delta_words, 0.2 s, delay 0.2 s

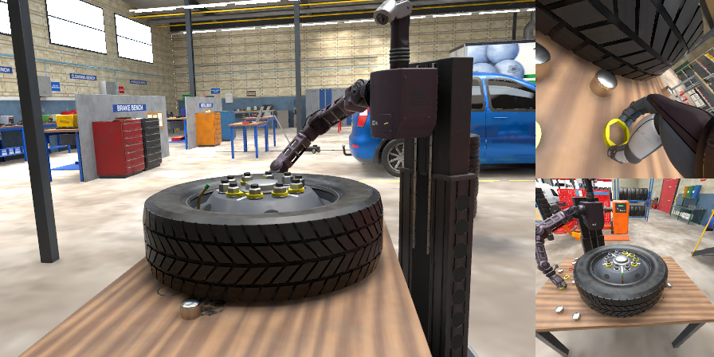R -12 451 1768, -1 100 0, -63 0 -78, 37, tips 13 12 104, 20 62 105, 6 62 105, -8 34 53, -18 33 48. Base. Camera 463, -1 17 99, 100 3 0

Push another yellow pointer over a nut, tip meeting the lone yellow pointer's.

R up 38 near 1 ccw 1 close 15t501508499i500496499m500496499r500500498l500500498 B500500500
